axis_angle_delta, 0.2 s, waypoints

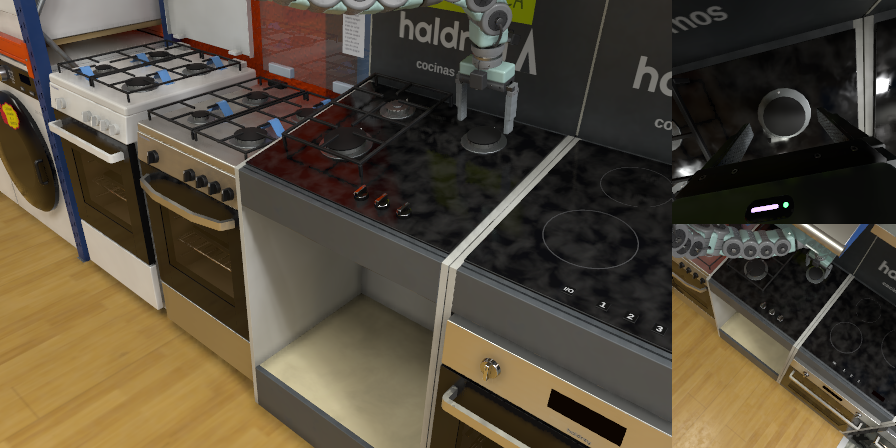R 785 -85 963, 17 7 -98, 36 -93 0, 110. Base. Camera -135 -1106 1484, 40 76 -52, 89 -46 1

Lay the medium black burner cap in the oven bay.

position: 0.4 0.0 -1.9; rotation: -0.27 -0.30 -0.92 0.2; gripper: 9.4
base: 0.0 0.0 0.0
